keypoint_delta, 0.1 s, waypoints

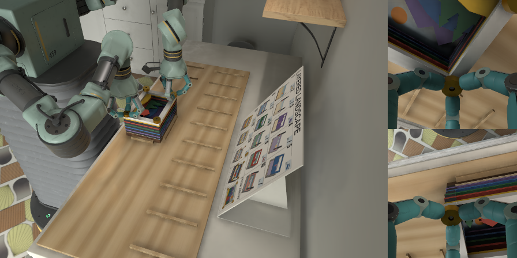R -199 582 725, 0 100 0, 85 0 53, 19, tips 0 -19 131, 14 9 132, -15 10 132. L -54 582 841, 0 100 0, -70 0 72, 19, tips 0 18 132, 15 -10 132, -15 -8 132. Base. Camera 1499, 2 66 75, 100 -3 0

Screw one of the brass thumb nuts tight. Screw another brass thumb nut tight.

R499500499499499494500499507t500498500i501501500m498501500 L500499500493499499506499500t500502500i502499500m498499500 B500500500
